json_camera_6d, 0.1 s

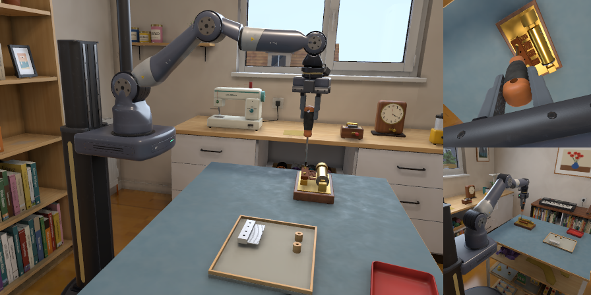R 284 -105 1102, -1 96 26, 89 13 -43, 31. Base. Camera 422, 2 -97 -26
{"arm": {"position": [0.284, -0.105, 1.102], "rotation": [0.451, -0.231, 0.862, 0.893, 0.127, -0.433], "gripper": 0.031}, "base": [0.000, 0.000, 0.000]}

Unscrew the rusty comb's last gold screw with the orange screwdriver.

{"arm": {"position": [0.283, -0.101, 1.104], "rotation": [0.679, -0.186, 0.710, 0.734, 0.183, -0.654], "gripper": 0.021}, "base": [0.000, 0.000, 0.000]}
